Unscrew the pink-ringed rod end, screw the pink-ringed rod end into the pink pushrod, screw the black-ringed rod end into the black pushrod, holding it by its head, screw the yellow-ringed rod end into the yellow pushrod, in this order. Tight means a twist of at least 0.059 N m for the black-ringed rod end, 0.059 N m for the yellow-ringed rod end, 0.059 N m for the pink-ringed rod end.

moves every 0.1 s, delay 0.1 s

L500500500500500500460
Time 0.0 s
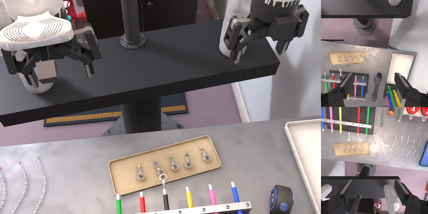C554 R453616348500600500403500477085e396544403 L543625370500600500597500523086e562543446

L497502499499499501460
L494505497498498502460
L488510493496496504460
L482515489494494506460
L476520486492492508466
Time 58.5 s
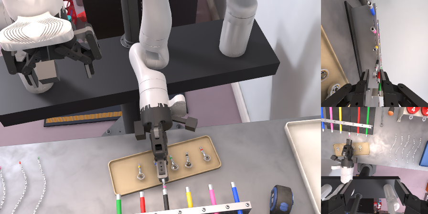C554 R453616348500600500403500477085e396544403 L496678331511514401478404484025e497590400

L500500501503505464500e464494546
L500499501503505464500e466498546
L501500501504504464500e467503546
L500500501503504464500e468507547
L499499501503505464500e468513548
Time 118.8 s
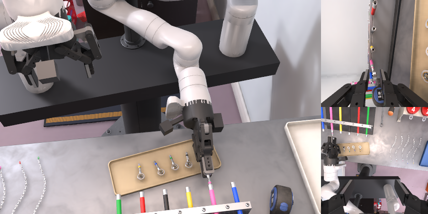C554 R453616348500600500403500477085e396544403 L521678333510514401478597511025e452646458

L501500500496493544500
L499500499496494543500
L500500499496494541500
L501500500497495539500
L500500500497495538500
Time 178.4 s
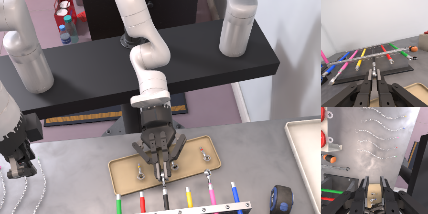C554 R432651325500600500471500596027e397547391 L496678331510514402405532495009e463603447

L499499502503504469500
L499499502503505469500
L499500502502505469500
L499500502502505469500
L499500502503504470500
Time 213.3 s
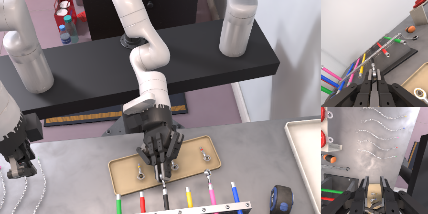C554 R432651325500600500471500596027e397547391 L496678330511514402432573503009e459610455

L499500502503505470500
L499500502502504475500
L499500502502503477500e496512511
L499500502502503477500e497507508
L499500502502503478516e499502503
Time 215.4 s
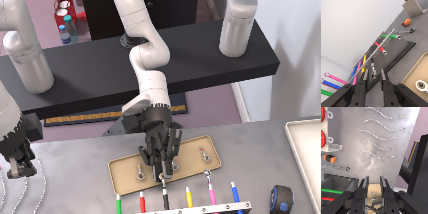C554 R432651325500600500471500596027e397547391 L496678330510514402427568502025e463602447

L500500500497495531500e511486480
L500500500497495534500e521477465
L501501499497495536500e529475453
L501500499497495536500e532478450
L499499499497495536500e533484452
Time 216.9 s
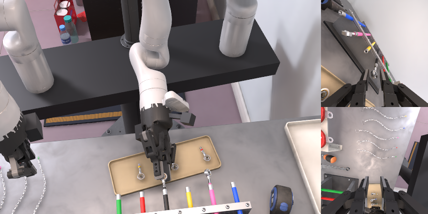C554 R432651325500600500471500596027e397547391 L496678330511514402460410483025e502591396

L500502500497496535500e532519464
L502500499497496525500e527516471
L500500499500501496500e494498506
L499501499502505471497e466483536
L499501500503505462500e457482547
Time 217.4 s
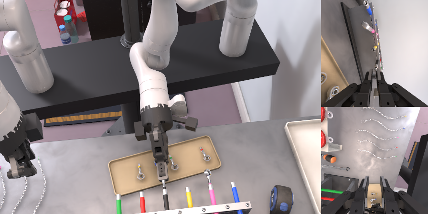C554 R432651325500600500471500596027e397547391 L496678330510514401473405484009e504592393

L500501500504505462500e458487549
L500501500504505462500e460492550
L500501500504505462500e461499551
L500501500504505463500e461505552
L500501500504505462500e462511553
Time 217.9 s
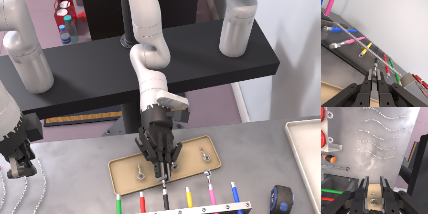C554 R432651325500600500471500596027e397547391 L496678330510514402417447484009e482589420

L500501500503505461500e462518554
L500501500503505462500e464525554
L500501500503505465500e470527549
L500501500503505468500e480522534
L500501500503504470500
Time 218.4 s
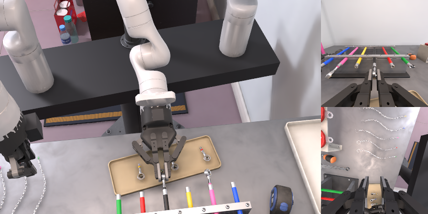C554 R432651325500600500471500596027e397547391 L496678330510514402401512492009e465600444

L500501500503504470500
L500501500502504470500
L500501500502504470500
L500501500503504469500
L500501500503505468500
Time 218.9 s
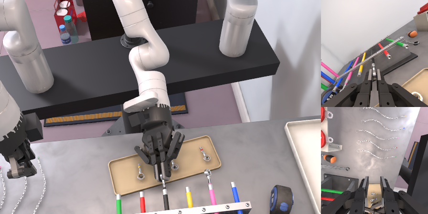C554 R432651325500600500471500596027e397547391 L496678330511514402424565501009e460608453

L500501500503505468500
L500501500503504471500
L500501500502504475500
L500501500502503478500
L500500500502503479500e498507506
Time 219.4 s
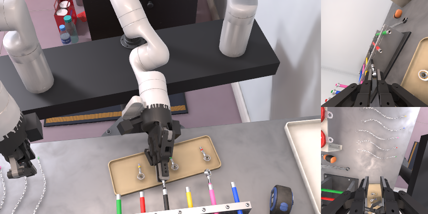C554 R432651325500600500471500596027e397547391 L496678330511514402467594509009e456617461

L500500500502503479516e500502501
L500500500502503480500e500500500
L500500500502502483500e500501501
L500500500501501491500e500501501
Le500500501
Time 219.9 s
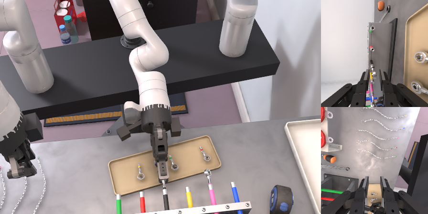C554 R432651325500600500471500596027e397547391 L496678330511514402499599514025e456618462

hold
hold
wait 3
Le504488490
Le508477481
Le510476478
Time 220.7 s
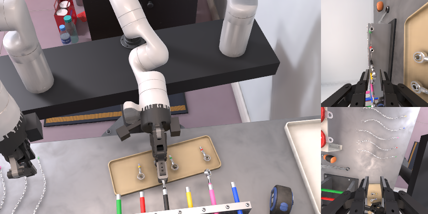C554 R432651325500600500471500596027e397547391 L496678330511514402499599514025e458613458

Le510477477
Le511478476
Le513479475
Le513480475
Le514482475
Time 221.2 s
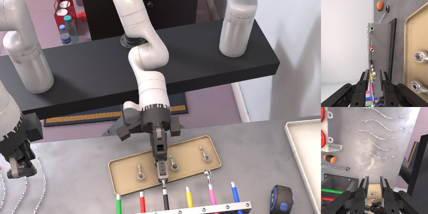C554 R432651325500600500471500596027e397547391 L496678330511514402499599514025e465601445

Le515484474
Le516485474
Le516487474
Le517488474
Le517490474
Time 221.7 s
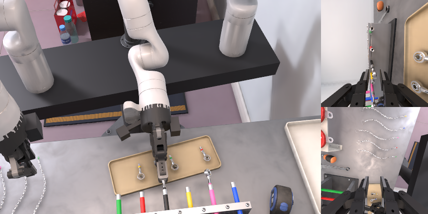C554 R432651325500600500471500596027e397547391 L496678330511514402499599514025e473593431

Le518491474
Le518492474
Le518494474
Le515496479
hold
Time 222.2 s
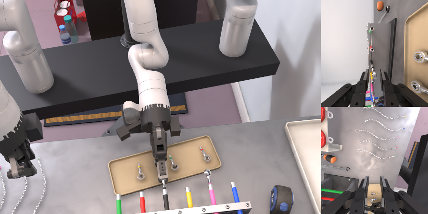C554 R432651325500600500471500596027e397547391 L496678330512514402499599514025e483589418

hold
hold
L501500500499499511500e508499489
L500500500498497523500e512498484
L501500499498496527500
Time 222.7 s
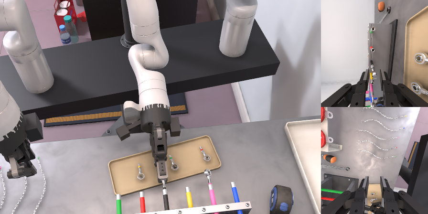C554 R432651325500600500471500596027e397547391 L496678330511514402487598513025e486588414

L499500500497496527500
L501500500497496527500
L500501500498497527500
L501500500498496526500
L500499500497496526500
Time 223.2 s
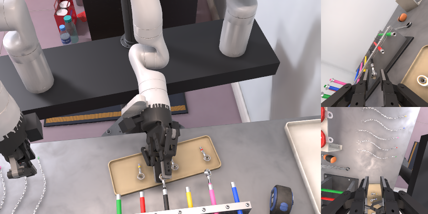C554 R432651325500600500471500596027e397547391 L496678330511515402438579505025e490588409

L499500500497497527500e509502488
L501501499498496527500e510502486
L500500499498496527500e509501489
L499499500497496527500e508502490
L501500500497496527500
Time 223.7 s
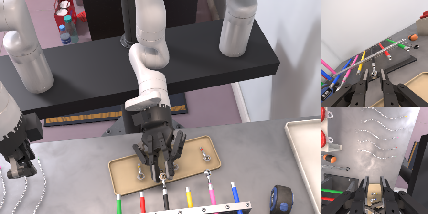C554 R432651325500600500471500596027e397547391 L496678330511515402407537495025e495588403

L500501500497496527500
L500501500498496527500
L499500500498497528500
L500499499497496528500
L501500499497496527500
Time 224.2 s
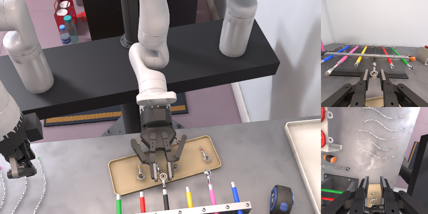C554 R432651325500600500471500596027e397547391 L496678330510515402402484487025e500590398

L500500500497496527500e510505487
L501500500498496527500
L499501500498497527500
L500501500497496527500
L500501500497496528500
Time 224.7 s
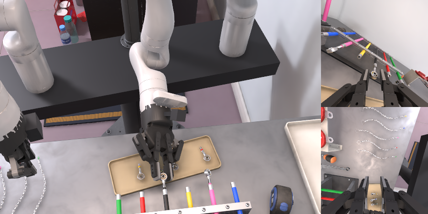C554 R432651325500600500471500596027e397547391 L496678330510515402425436483025e505592392

L500499499497496528500
L501500499498496528500
L499500500497496530484e516510483
L500501500497495535500e531523468
L501501500497496532500e534527466
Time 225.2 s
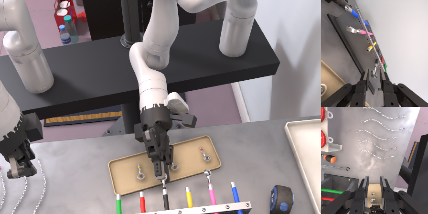C554 R432651325500600500471500596027e397547391 L496678330510514402474405483025e515598382

L501500499499500503500e502502497
L500500500502504473500e468477531
L499499501503505462500e455470546
L500500501504505461500e454475550
L500500501504505461500e456481551
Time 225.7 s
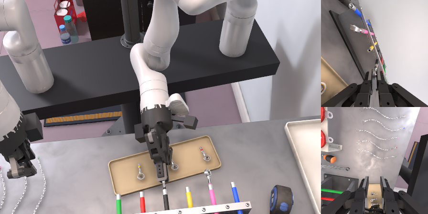C554 R432651325500600500471500596027e397547391 L496678330510513401453413484009e502591395

L500500501504505461500e458488551
L500500501504505462500e460494551
L500500502504505463500e461500552
L500500502504504463500e462506553
L500500502504504462500e463513554
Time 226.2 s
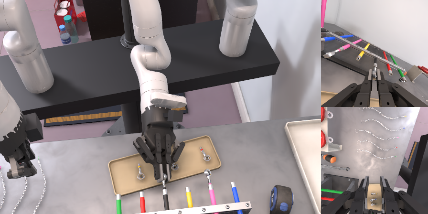C554 R432651325500600500471500596027e397547391 L496678330510514401407467486009e480590422

L500500502504505461500e463520555
L500500502503506461500e464528557
L500500502503505463500e471529549
L500500502503504467500e482521533
L499500502503504469500
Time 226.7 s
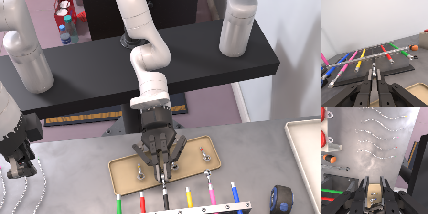C554 R432651325500600500471500596027e397547391 L496678330511514402407536495009e464602446

L499500502503505469500
L499500502503505468500
L499500502502505468500
L499500502502505468500
L499500502503505468500
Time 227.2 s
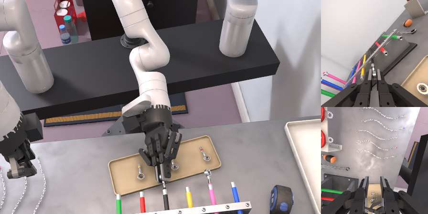C554 R432651325500600500471500596027e397547391 L496678330511514402443582505009e459611455

L499500502503505467500
L499500502503504468516
L499500502503503474500e497510511
L499500502502503482500e500498501
L499500502501502490500e501496498
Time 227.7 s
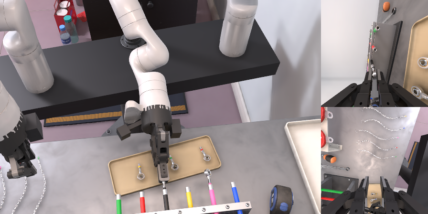C554 R432651325500600500471500596027e397547391 L497678330511514402493599513009e456617461

Le501498499
hold
hold
hold
hold
L500500500499498514500e505486488
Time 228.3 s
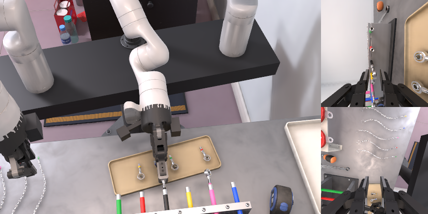C554 R432651325500600500471500596027e397547391 L496678330511514402499599514025e456617461

L500500500498496528500e509477480
L500499499497495531500e509479481
L500500500497496531500e508483482
L500500500497496531500
L501500500497496530500
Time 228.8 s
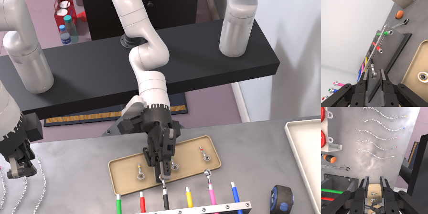C554 R432651325500600500471500596027e397547391 L496678330511514402445583506025e461606451

L499500499497496530500
L501500499498496529500
L500500500498496530500e512484479
L500500500497495534500e520478465
L500501499496494537500e528475453
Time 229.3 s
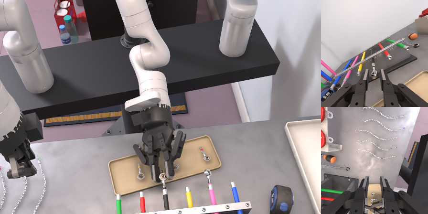C554 R432651325500600500471500596027e397547391 L496679330511515402407537495025e468597439

L500500499496495537500e532478450
L500500499497496536500e533483452
L500499499497495536500e533488453
L500500499497495535500e534494454
L500500499497496534500e534499455
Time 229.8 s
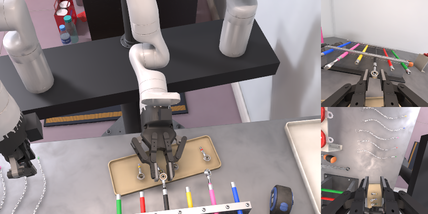C554 R432651325500600500471500596027e397547391 L496678330511515402407467485025e487588413

L500500499497496532500e532503459
L500500499497496529500e527506465
L500501499497496528500e519507475
L500502499497496528500
L499501499497497527500
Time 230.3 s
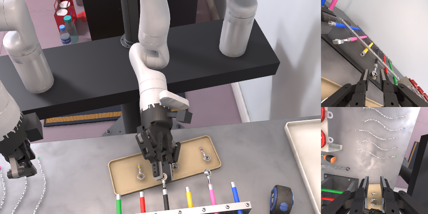C554 R432651325500600500471500596027e397547391 L496678330511514402442421482025e500590398

L501501499498497527484
L501501500498496530500e519508479
L499501501497495534500e531518465
L500500499497496525500e525516472
L500500499500501496500e494498506
